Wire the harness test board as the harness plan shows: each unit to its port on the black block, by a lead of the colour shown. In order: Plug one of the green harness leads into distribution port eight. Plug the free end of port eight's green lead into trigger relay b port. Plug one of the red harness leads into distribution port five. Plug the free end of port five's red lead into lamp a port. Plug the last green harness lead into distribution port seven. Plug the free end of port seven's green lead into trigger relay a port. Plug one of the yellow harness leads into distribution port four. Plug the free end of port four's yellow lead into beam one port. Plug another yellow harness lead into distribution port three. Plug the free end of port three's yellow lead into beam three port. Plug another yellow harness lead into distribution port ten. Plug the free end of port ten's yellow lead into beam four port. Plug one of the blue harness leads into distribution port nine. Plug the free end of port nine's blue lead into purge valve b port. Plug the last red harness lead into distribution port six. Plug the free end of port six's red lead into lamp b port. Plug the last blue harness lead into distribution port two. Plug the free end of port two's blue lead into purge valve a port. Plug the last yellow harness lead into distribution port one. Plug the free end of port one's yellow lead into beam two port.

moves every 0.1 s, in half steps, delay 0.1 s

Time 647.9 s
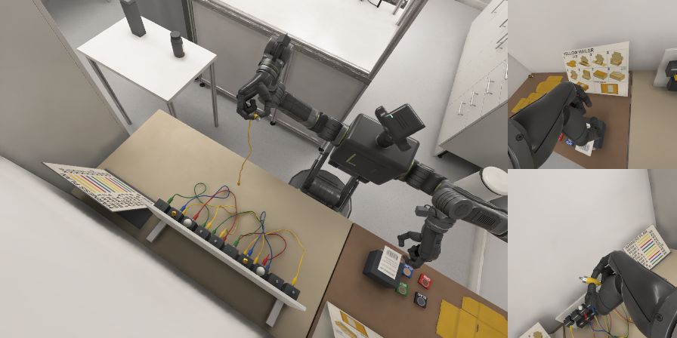C564 R511635353522538410403500476001t517534606i518557608m507545562r490543556l478541551e533690432 L638701277473596498493500600012t517472607i517434608m506457574r490460566l479461559e724680295

hold
hold
hold
hold
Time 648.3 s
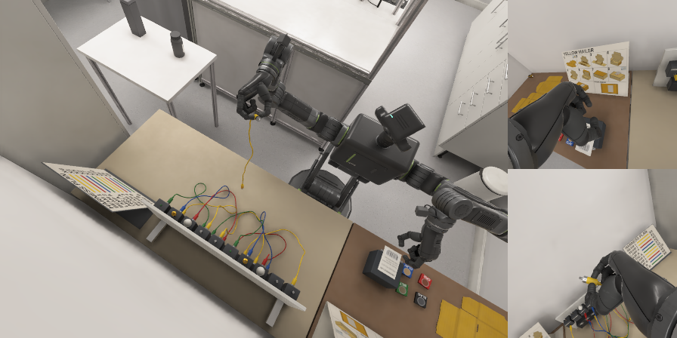C564 R511635353522538410403500476001t517534606i518557608m507545562r490543556l478541551e533690432 L638701277473596498493500600012t517472607i517434608m506457574r490460566l479461559e724680295

hold
hold
hold
hold
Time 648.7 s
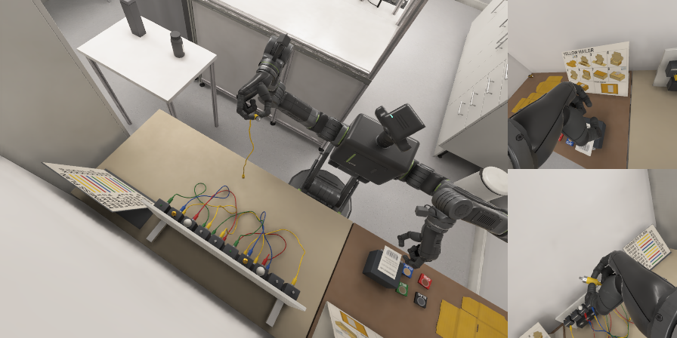C564 R511635353522538410403500476001t517534606i518557608m507545562r490543556l478541551e533690432 L638701277473596498493500600012t517472607i517434608m506457574r490460566l479461559e724680295

hold
hold
hold
hold
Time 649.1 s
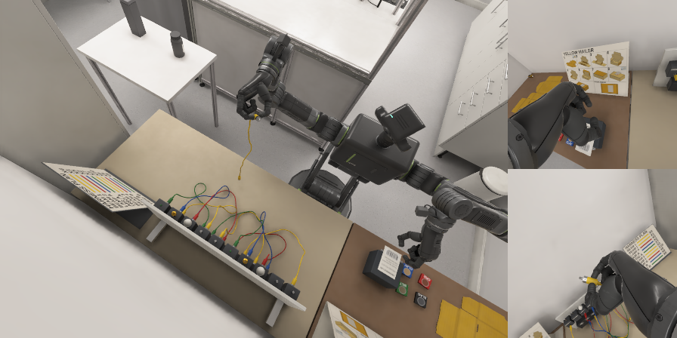C564 R511635353522538410403500476001t517534606i518557608m507545562r490543556l478541551e533690432 L638701277473596498493500600012t517472607i517434608m506457574r490460566l479461559e724680295

hold
hold
hold
hold
